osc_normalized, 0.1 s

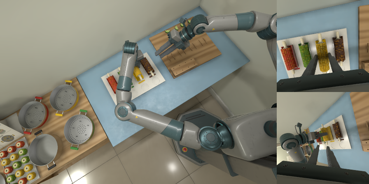R 592 311 280, 0 71 -70, -25 -68 -69, 30. L 631 465 106, 1 -1 -100, 21 -98 1, 45. Base. Camera 187 499 1086, 26 -1 -96, -27 -96 -7

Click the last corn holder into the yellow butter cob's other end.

[0.000, 0.000, 0.000, 0.000, 0.000, 0.000, 0.53, 0.000, 0.000, 0.000, 0.000, 0.000, 0.000, 0.48, 0.000, 0.000, 0.000]
